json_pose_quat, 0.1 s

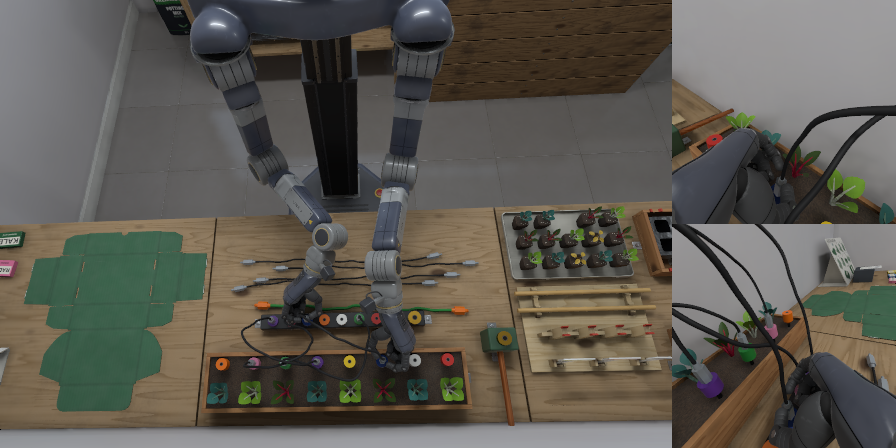R 601 -76 74, 68 17 -71, 24 -97 0, 9, tips 17 31 107, 17 65 108, 6 44 74, -10 40 66, -22 39 59. L 710 108 138, 56 -44 -71, -62 -78 0, 8, tips 18 -30 107, 18 -64 108, 7 -43 72, -10 -40 62, -21 -40 57. Base. Camera 760 55 1143, -37 -4 -93, 2 100 -5
{"right": {"position": [0.601, -0.076, 0.074], "rotation": [0.046, -0.918, -0.109, -0.377], "gripper": 0.009, "thumb": [0.017, 0.031, 0.107], "index": [0.017, 0.065, 0.108], "middle": [0.006, 0.044, 0.074], "ring": [-0.010, 0.040, 0.066], "little": [-0.022, 0.039, 0.059]}, "left": {"position": [0.710, 0.108, 0.138], "rotation": [0.126, 0.872, -0.304, 0.363], "gripper": 0.008, "thumb": [0.018, -0.030, 0.107], "index": [0.018, -0.064, 0.108], "middle": [0.007, -0.043, 0.072], "ring": [-0.010, -0.040, 0.062], "little": [-0.021, -0.040, 0.057]}, "base": [0.000, 0.000, 0.000]}

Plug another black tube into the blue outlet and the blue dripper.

{"right": {"position": [0.600, -0.076, 0.073], "rotation": [0.046, -0.919, -0.110, -0.377], "index": [0.016, 0.065, 0.109], "little": [-0.022, 0.039, 0.060]}, "left": {"rotation": [0.126, 0.872, -0.305, 0.362], "middle": [0.007, -0.044, 0.074], "ring": [-0.010, -0.040, 0.064], "little": [-0.021, -0.040, 0.059]}}
